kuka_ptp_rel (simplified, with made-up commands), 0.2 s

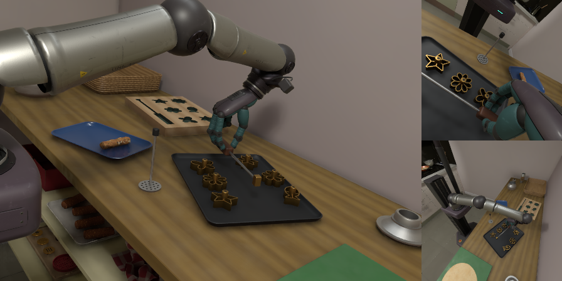R joints 3 74 24 29 -6 109 -148, 638 60 76, 5 -2 -100, -93 37 -5, 17, tips 15 30 124, 23 62 125, 7 62 125, -10 40 58, -21 40 53. Torso joints 700. Base. Camera -29 -574 412, 65 68 -34, 75 -64 15

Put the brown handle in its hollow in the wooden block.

PTP_REL {A1 0.06, A2 -0.84, A3 0.97, A4 0.77, A5 3.32, A6 -2.50, A7 8.17}
GRIP(2.1)
SET_ring({ring_x 0.1, ring_y 0.5, ring_z -1.0})
SET_little({little_x -0.4, little_y 1.0, little_z -1.3})
